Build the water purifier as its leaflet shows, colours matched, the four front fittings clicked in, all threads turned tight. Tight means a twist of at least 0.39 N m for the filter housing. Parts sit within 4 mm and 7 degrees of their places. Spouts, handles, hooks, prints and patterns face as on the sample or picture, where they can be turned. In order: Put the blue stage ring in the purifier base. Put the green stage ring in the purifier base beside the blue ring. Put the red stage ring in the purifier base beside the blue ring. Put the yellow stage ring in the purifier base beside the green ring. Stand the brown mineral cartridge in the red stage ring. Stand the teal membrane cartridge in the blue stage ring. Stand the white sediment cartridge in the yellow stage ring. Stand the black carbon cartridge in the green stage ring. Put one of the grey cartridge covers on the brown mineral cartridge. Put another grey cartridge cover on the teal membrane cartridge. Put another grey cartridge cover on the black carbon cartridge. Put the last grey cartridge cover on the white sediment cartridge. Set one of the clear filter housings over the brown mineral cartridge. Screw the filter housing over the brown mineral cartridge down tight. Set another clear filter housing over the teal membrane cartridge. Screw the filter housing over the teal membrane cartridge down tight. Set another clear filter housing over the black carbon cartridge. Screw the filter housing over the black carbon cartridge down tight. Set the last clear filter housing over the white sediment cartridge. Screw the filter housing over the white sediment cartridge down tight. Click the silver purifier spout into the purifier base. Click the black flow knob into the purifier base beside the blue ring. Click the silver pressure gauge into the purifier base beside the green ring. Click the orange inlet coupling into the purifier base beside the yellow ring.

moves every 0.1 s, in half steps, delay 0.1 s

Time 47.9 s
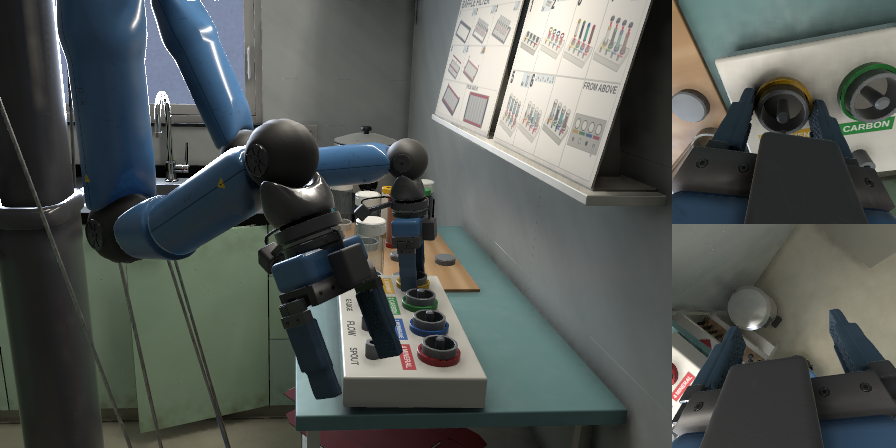C516 R507581385537588470437500422094e428563447 L537609515510599496468500405061e455555543

hold
hold
hold
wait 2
L500484502
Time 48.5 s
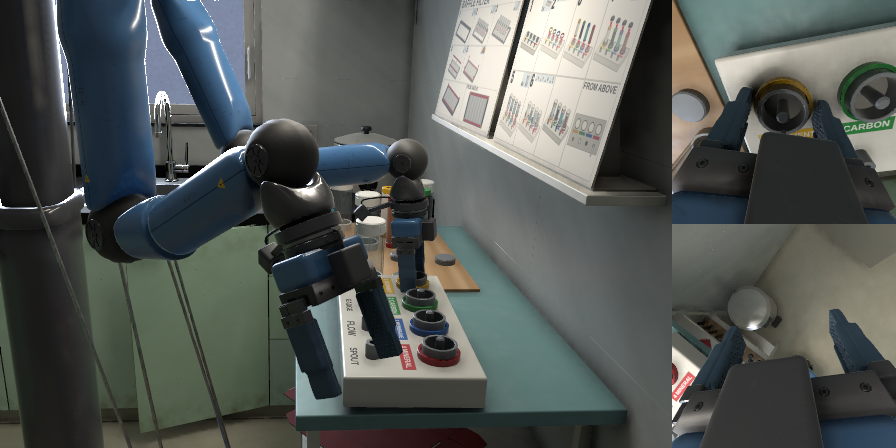C516 R507581385537588470437500422094e428563447 L537609515510599496468500405068e455555543

L500468506500500500496
L501456524
L501452546500500500487
L500460574
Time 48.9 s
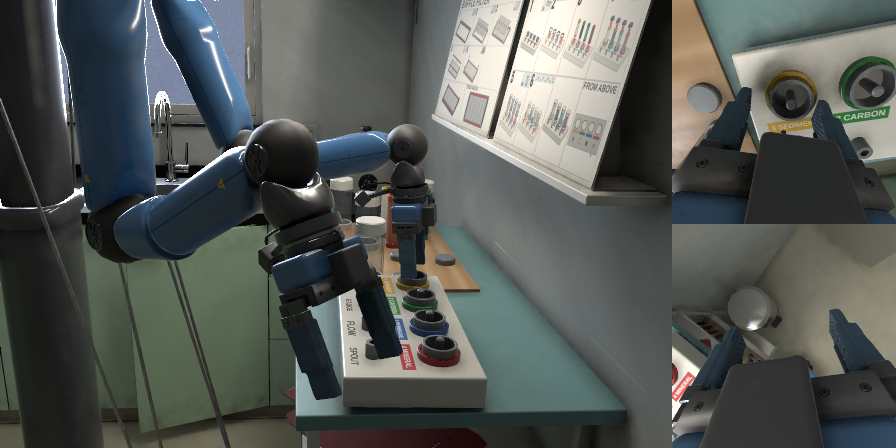C516 R507581385537588470437500422094e428563447 L537602518510599496468500405068e455555544

L498472592500500500477
L499478600
L501480602500500498500
L499482600
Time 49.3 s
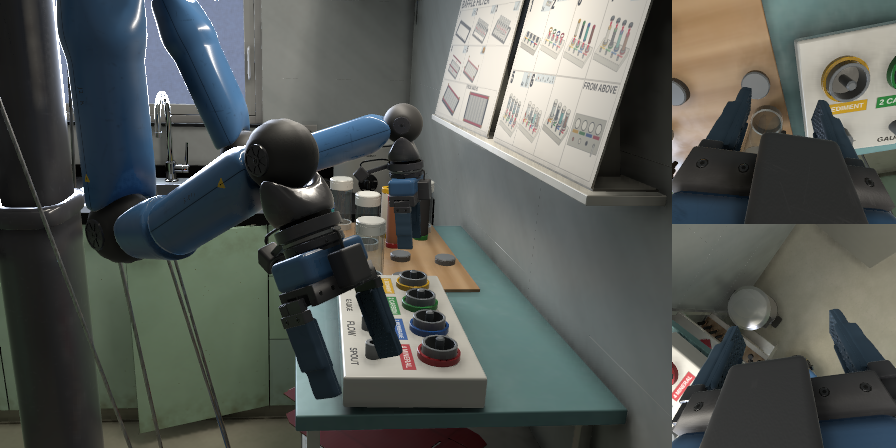C516 R507581385537588470437500422094e428563447 L537595539511599496468500405068e454556550

L499480600
L501480600
L501480600
L499480600
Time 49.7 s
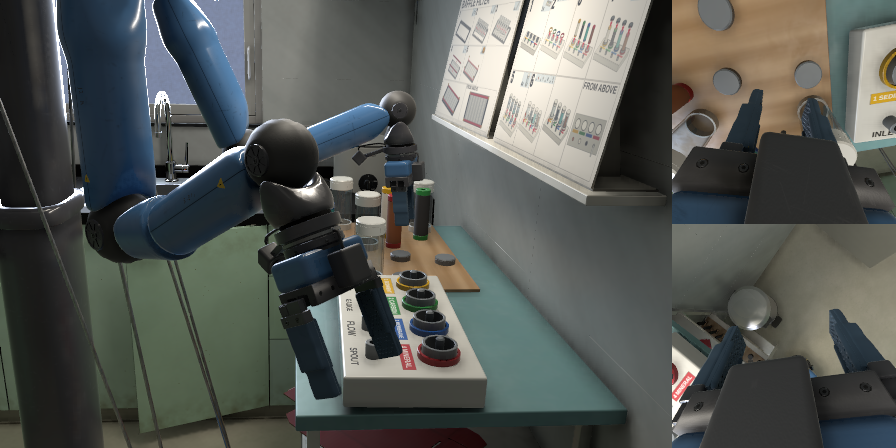C516 R507581385537588470437500422094e428563447 L537591561511599496468499405045e454556557

L499480600500500498500
L501480600
L501478600
L499480598
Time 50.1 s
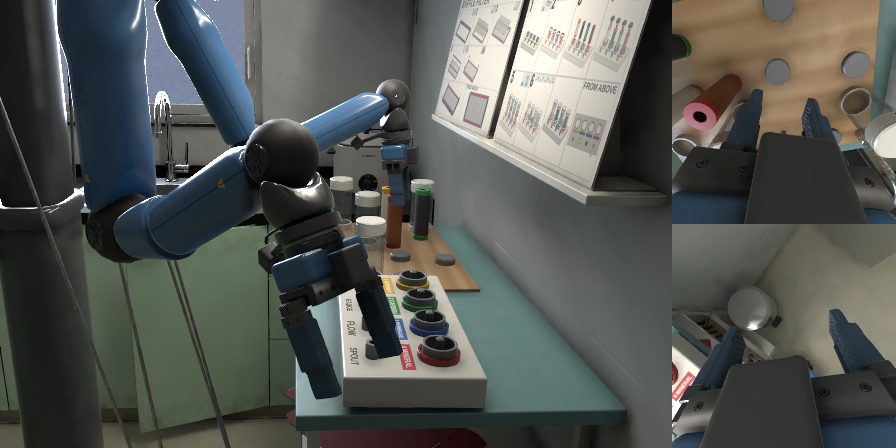C516 R507581385537588470437500422094e428563447 L537587584512599495467499405045e456555565

L500482590
L500486574500500498500
L499492556
L499502534
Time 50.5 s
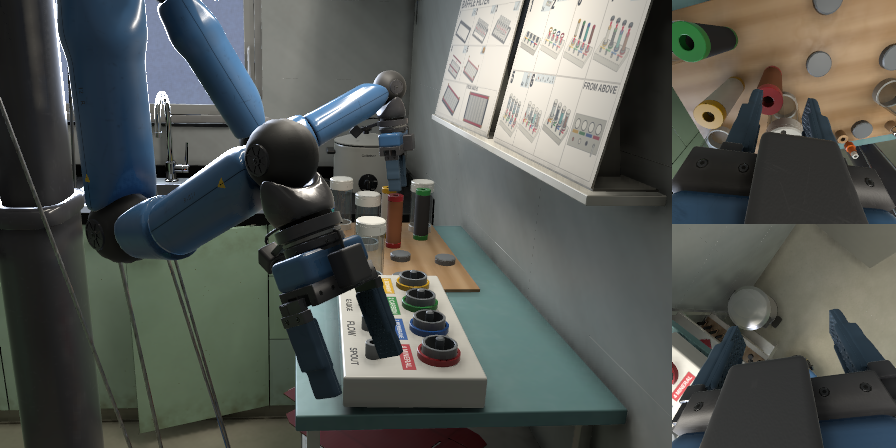C516 R507581385537588470437500422094e428563447 L537583602513599495467499405045e460552573

L498512514
hold
hold
hold
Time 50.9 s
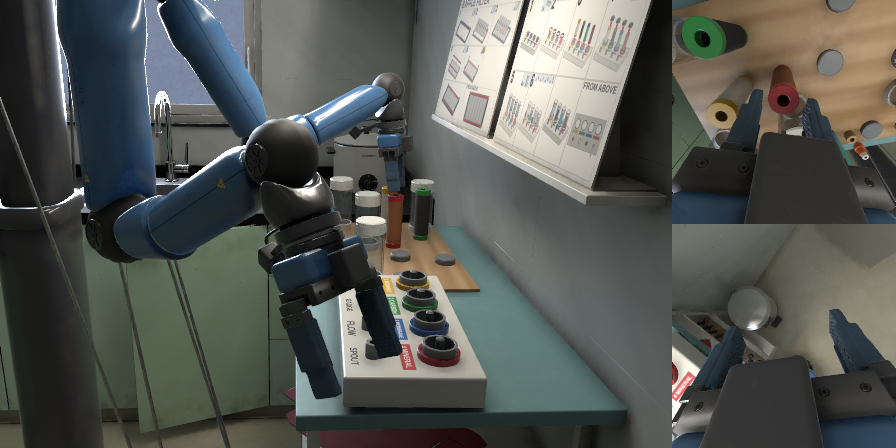C516 R507581385537588470437500422094e428563447 L536585605513599495467499405045e460551575

L500500500
L500502500
L500510500
L500522500
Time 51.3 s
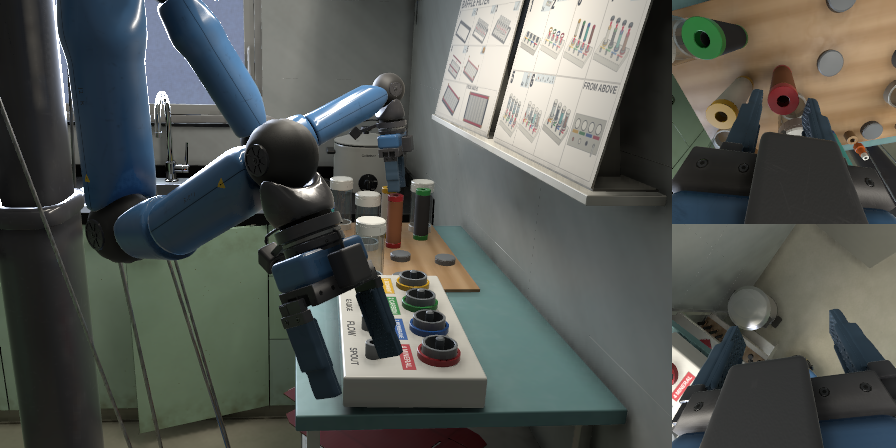C516 R507581385537588470437500422094e428563447 L537585605513599495468500405045e460551575

L500528500
L500530500
L500532500
L500532500
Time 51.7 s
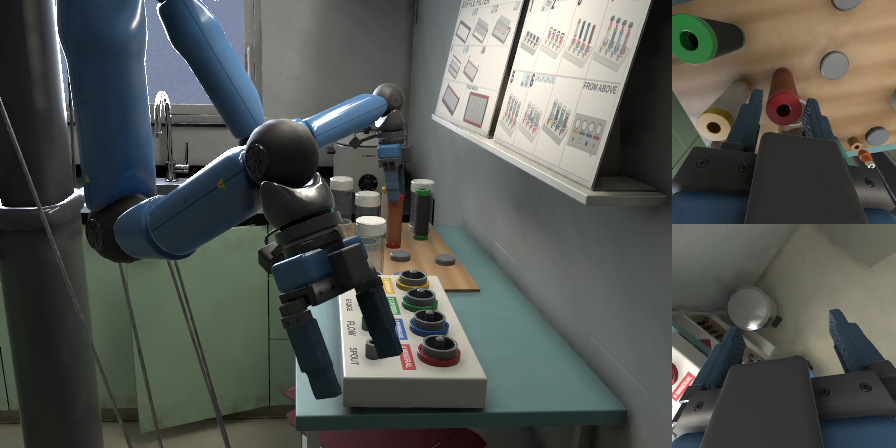C516 R507581385537588470437500422094e428563447 L537592605513599495468500405045e459552575

L500528500
L498524498
L498514498
hold
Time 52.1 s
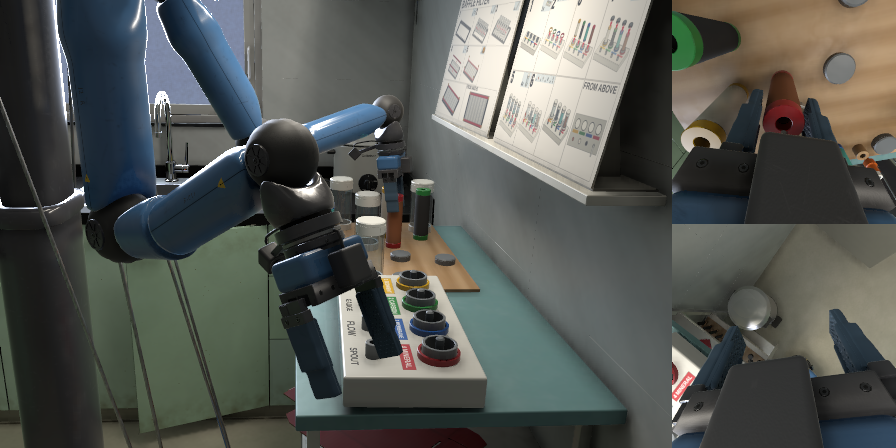C516 R507581385537588470437500422094e428563447 L536598605513599495467499405045e458553574

hold
L500500500500500500482
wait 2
L500498500
hold
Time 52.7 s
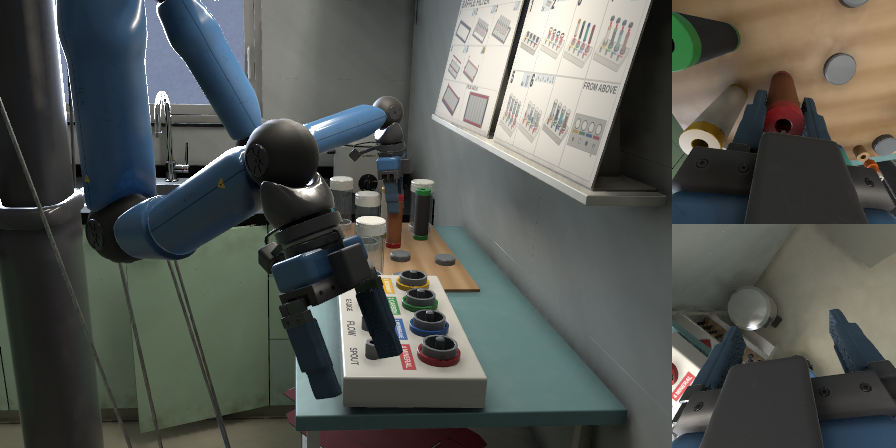C516 R507581385537588470437500422094e428563447 L537598605513599495467500405037e458553574

hold
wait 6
L500482500
L500464498
L500446484502502498500
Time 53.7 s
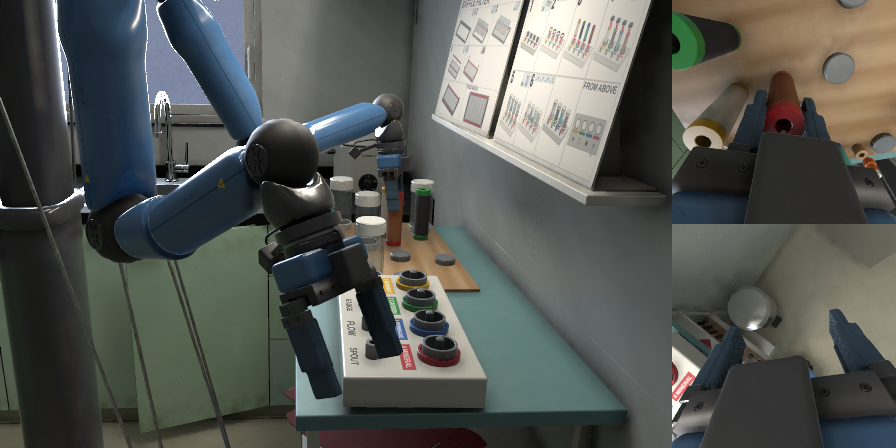C516 R507581385537588470437500422094e428563447 L537595605513599495468500405037e458553574

L499436466502504496500
L500442440502506496500
L504456414502506494500
L503472400502506494500
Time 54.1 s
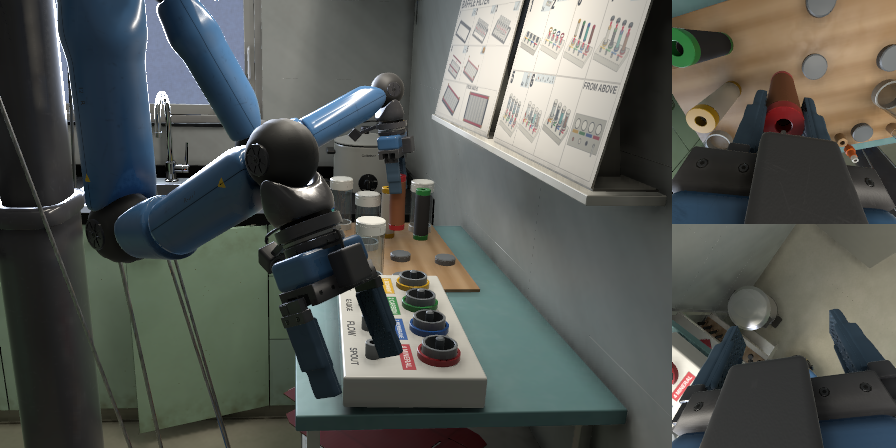C516 R507581385537588470437500422094e428563447 L537583595516599496464502407037e458553571

L503484396500506494500
L503490396500508494500
L501490396498508494500
L501490396498506498500
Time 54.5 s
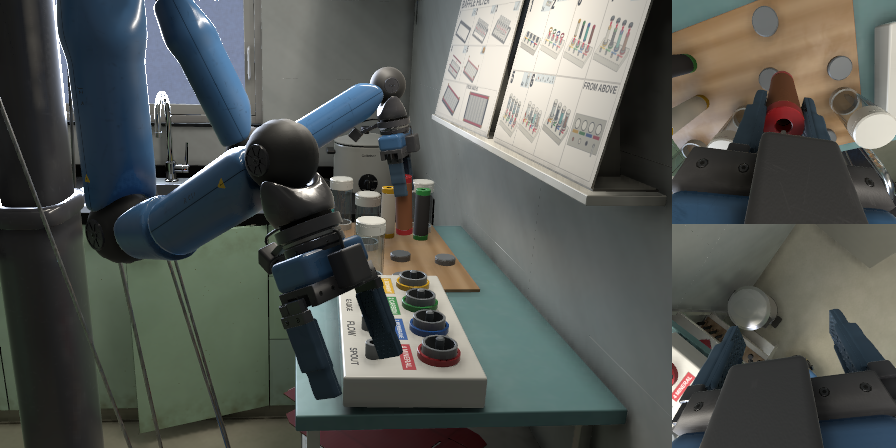C516 R507581385537588470437500422094e428563447 L538580572521598496460505409037e455556563

L501490396498506500500
L501490396496506498500
L501490396496506498500
L501490394498508500500
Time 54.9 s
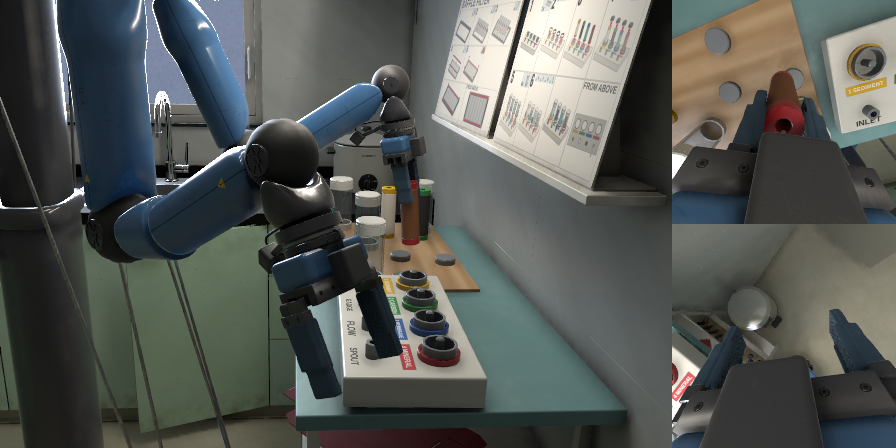C516 R507581385537588470437500422094e428563447 L538578548522597494456504410037e454556555

L501488394498508500500
L501488396498506500500
L501490396498506502500
L499490396496506502500
